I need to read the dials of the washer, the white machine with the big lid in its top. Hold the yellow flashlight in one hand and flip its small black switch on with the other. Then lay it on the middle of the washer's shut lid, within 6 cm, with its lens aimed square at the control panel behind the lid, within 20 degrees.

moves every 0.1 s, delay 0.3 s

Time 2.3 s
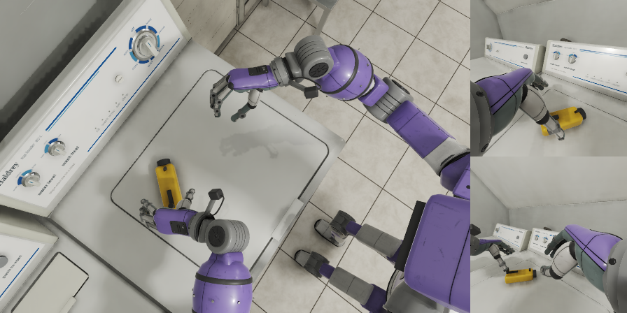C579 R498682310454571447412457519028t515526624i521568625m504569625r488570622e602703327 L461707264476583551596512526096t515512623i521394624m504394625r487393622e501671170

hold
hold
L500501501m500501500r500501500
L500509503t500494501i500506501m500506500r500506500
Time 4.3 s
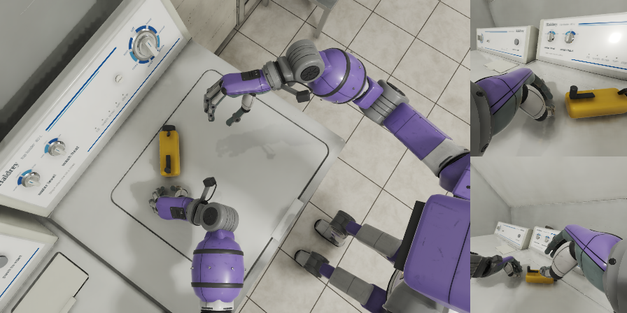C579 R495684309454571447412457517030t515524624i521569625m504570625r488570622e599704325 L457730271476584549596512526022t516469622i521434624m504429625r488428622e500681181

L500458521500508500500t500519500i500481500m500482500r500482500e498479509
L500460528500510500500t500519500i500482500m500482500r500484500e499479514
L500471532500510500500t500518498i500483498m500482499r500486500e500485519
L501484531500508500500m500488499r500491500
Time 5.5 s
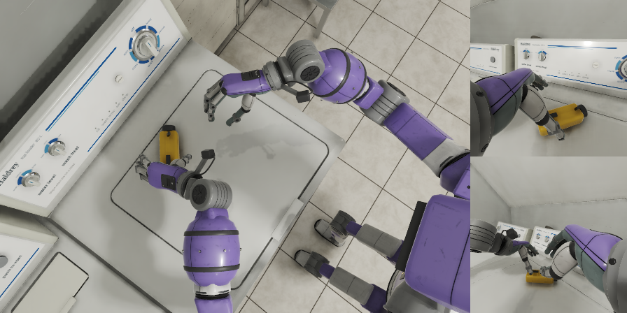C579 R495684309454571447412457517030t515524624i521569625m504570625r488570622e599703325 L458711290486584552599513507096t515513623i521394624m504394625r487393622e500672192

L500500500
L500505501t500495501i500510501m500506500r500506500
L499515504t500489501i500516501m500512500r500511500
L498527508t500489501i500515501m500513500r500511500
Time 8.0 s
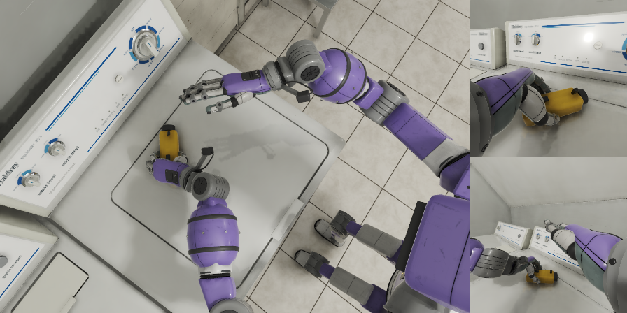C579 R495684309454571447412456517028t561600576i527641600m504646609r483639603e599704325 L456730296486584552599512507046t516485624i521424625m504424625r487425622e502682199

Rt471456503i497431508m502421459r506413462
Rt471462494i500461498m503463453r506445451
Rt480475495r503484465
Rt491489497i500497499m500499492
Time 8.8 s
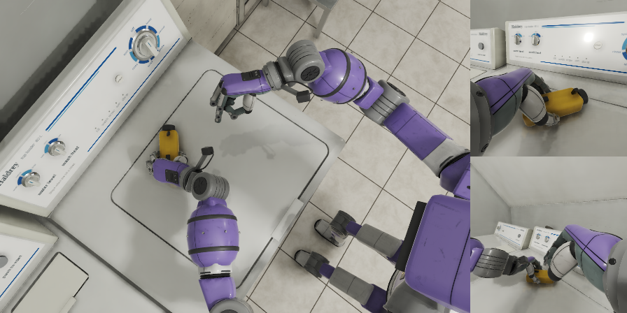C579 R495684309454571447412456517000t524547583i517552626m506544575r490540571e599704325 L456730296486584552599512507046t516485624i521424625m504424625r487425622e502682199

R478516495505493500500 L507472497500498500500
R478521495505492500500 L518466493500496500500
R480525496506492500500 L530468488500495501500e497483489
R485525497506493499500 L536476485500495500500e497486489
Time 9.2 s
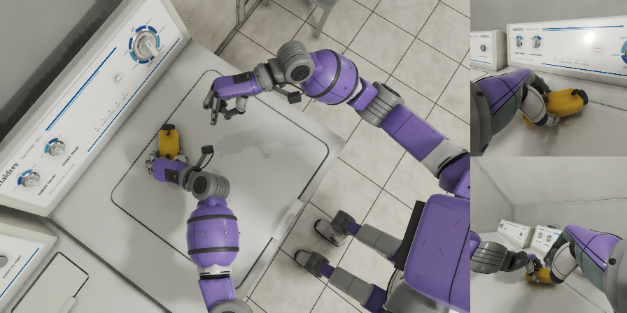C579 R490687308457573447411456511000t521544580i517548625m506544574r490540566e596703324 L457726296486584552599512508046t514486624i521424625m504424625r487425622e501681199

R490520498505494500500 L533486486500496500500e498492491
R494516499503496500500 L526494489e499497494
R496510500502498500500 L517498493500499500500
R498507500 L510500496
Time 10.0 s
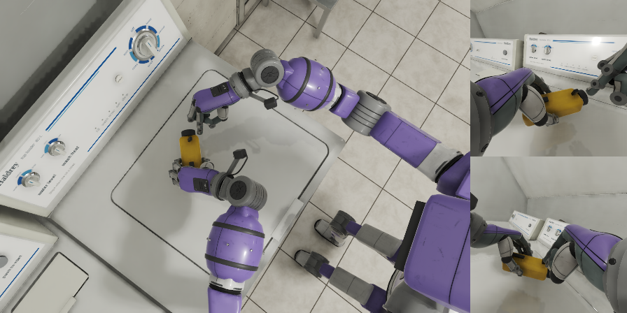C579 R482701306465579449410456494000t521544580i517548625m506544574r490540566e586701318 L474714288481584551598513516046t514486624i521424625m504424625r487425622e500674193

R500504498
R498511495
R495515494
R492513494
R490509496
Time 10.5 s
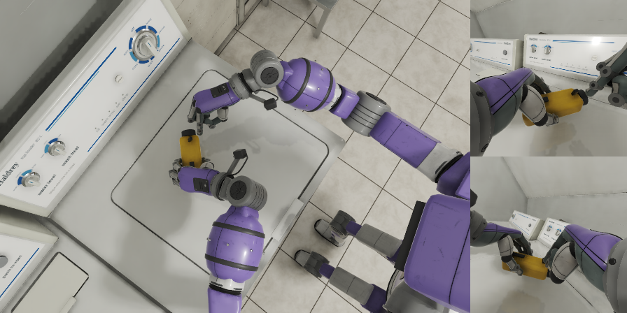C579 R482702306465579449410456494000t521544580i517548625m506544574r490540566e586702318 L474714288481584551598513516046t514486624i521424625m504424625r487425622e500674193

R489504497
R490501498 Lt503468492i499521495
R491499498
R493499499
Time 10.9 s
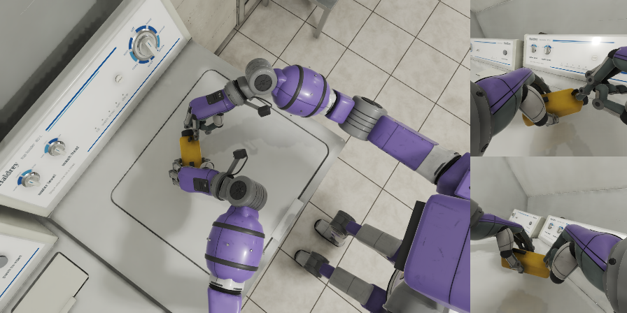C579 R478707304465579449410456494000t521544580i517548625m506544574r490540566e585703315 L474714288481584551598513516046t514486624i521424625m504424625r487425622e500674193

R495499500i500501500
R498500500
hold
hold
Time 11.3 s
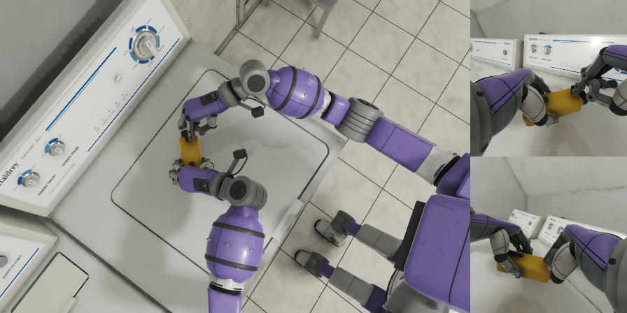C579 R475707303465579449410456494000t521544580i517547624m506544574r490540566e581701313 L474714288481584551598513516046t515486624i521424625m504424625r487425622e500674193

R505493506i500502501 L502500500500498500500
R512485512 L505500499500497500500
R525479518500503500500 L511500498500493500500
R537479519500507500500 L516501497500489500500
R545481518500509500500 L521505497500485500500
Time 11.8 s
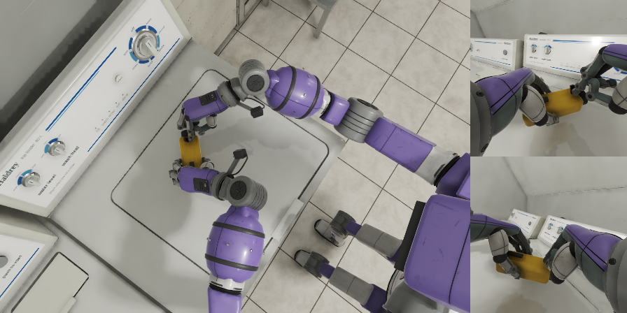C579 R475706304465579449410456494000t521544580i518546624m506544574r490540566e581701313 L475714288480584550598513517046t515486624i521424625m504424625r487425622e500674193

R548484517500508500500 L523508496501482500500e506506527
R548488515499506499500 L522512496501480499500e508508531
R548489513499505499500 L519514497500479499500e509511530
R549491512499505500500e547504517 L517518498500479499500e511515531
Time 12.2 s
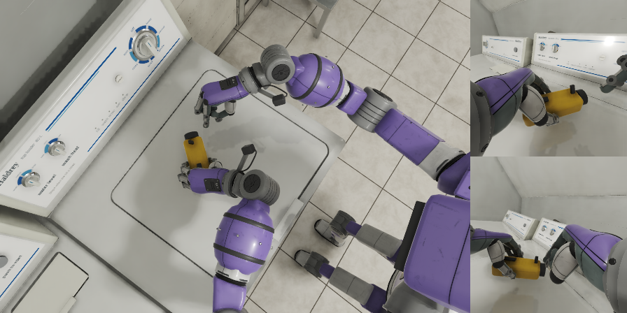C579 R488698311461579453410456501000t521544580i518548624m506544574r490540566e593704322 L480715287474584547594513530046t515486624i521424625m504424625r487425622e501676198

R549491512500505500500 L513517499500480500500e512514529
R550492512500504500500 L510517499500482500500e511506525
R549493511500504500500 L506514499500486500500e509496521
R544494509499503500500 L504513499500491500500e506496514
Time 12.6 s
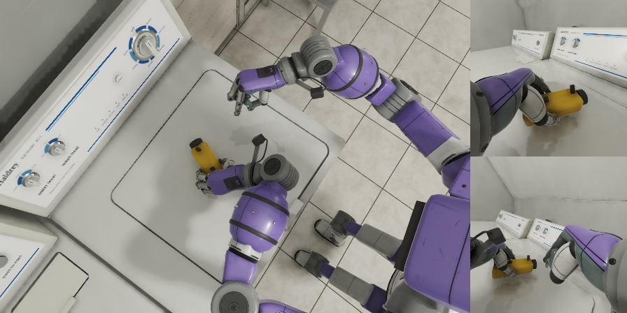C579 R508693317457579456411456509000t521544580i518548624m506544574r490540566e611707329 L488720285462584539582511556046t515486624i521424625m504424625r487425622e504680210

R537495508499502499500 L503512499500495500500e504502508
R528496506500502499500 L502510500
R521497504 L500507500
R511499502
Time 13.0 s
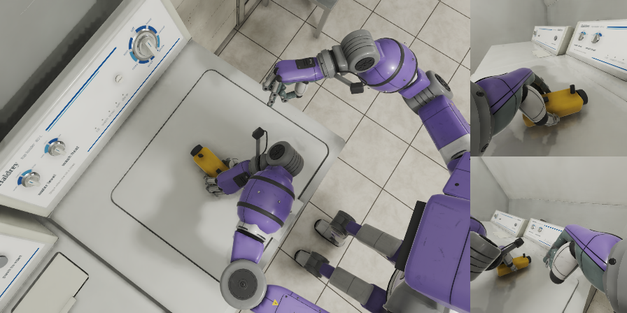C579 R527690321454579459412456515000t521544580i518548624m506544574r490540566e631706333 L490727284455584531569511572046t515486624i521424625m504424625r487425622e508681219

R503500501
R500501501 Lt501468492
hold
L500501500t500475495i500516497m501506499r501503500
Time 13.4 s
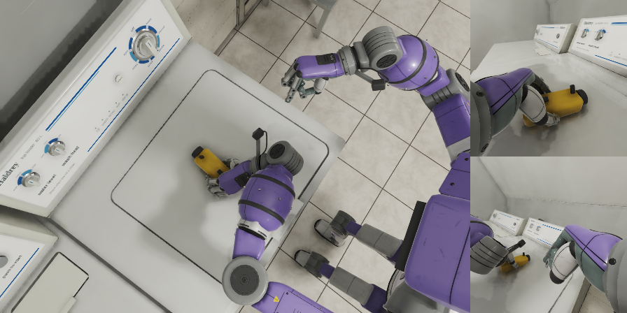C579 R536689323453579460412456517000t521544580i518548624m506544574r490540566e640705333 L491730284454584530568511573046t515486624i521424625m504424625r487425622e509682219

L500500500t500491499i500506499m500502499r500501500
Lt500501500i500499500m500499500r500499500
L500499500t500501500i500499500r500499500
L500498500t500501500i500498500m500498500r500498500
L500494500t500502500i500498500m500497500r500497500
L501488499t500505500i500494500m500494500r500493500e498487500
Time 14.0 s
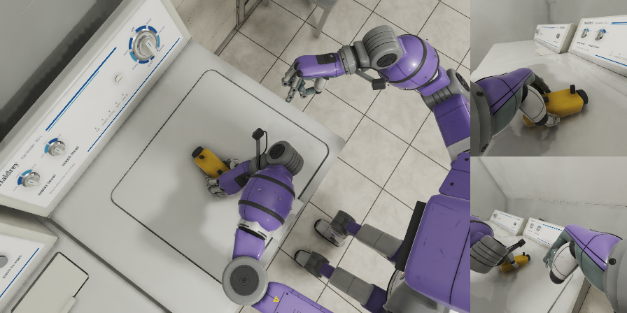C579 R536689323454579460412456517000t521544580i518548624m506544574r490540566e641705333 L491730284454584530568511573049t515487624i521423625m504424625r487425622e509682219

L502477498t500509500i500490500m500489501r500488500e497474500
L501467497t500512500i500486500m500485501r500485500e496465497
L500460494500504500500t500514500i500484500m500483500r500484500e494465490
L497458490500509500500t500512500i500486500m500486500r500487500e491469479
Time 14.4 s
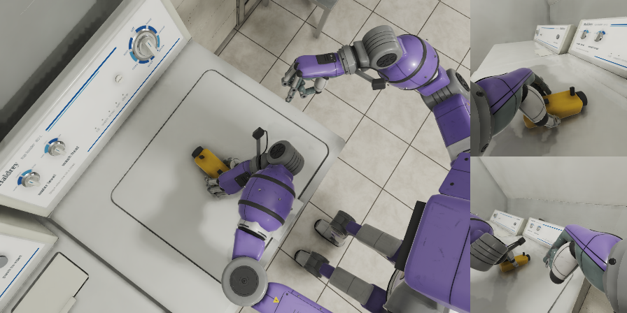C579 R536689323454579460412456517000t521544580i518548624m506544574r490540566e640705333 L491728284454584530568511573053t515489624i521421625m504421625r487422622e508680219

L492462484500515499500r500491500e487473463
L488467479500518499500
L486474476500518500500
L485480476500516500500
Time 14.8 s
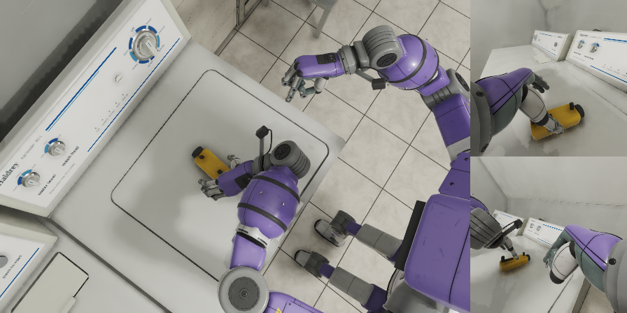C579 R536689323454579460412456517000t521544580i518548624m506544574r490540566e640705333 L491712282456583533572511569090t515506625i521401626m504402626r487402622e506667215

L486486478499512500500
L488491482500508500500
L494496490500504500500
hold
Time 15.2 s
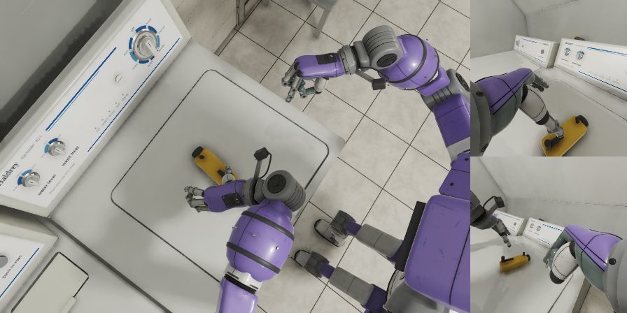C579 R536689323453579460412456517000t521544580i518548624m506544574r490540566e641705333 L486701273465584542586511549095t515508624i521398626m504398626r487398622e501660195

hold
hold
L499500500
hold
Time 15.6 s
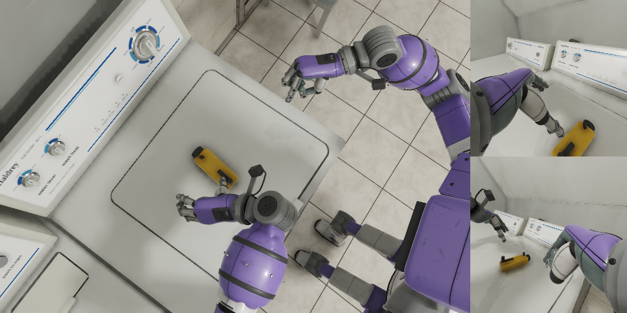C579 R536689323454579460412456517000t521544580i518548624m506544574r490540566e641705333 L483699268469584545590511542095t515508624i521398626m504398626r487398622e500659186

hold
R500500500
hold
hold
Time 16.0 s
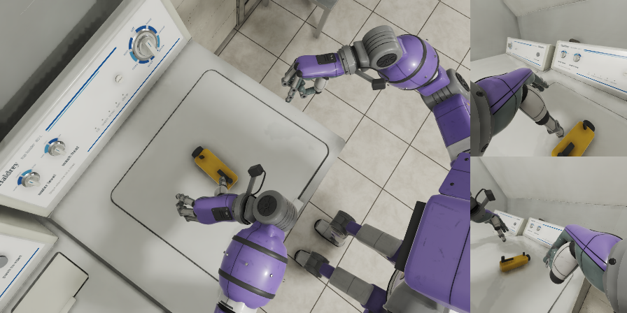C579 R536689323454579460412456517000t521544580i518548624m506544574r490540566e640705333 L483699268469584545590511542095t515508624i521398626m504398626r487398622e500659186

hold
hold
hold
hold
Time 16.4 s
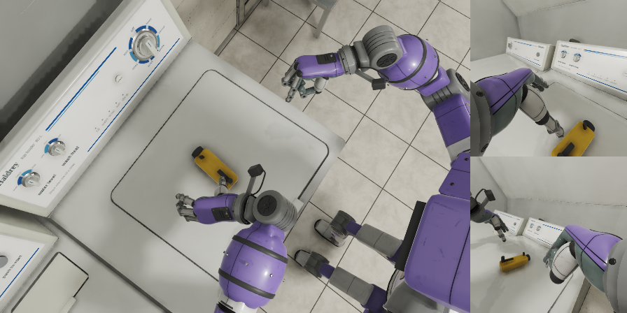C579 R536689323454579460412456517000t521544580i518548624m506544574r490540566e640705333 L483699268469584545590511542095t515508624i521398626m504398626r487398622e500659186

done
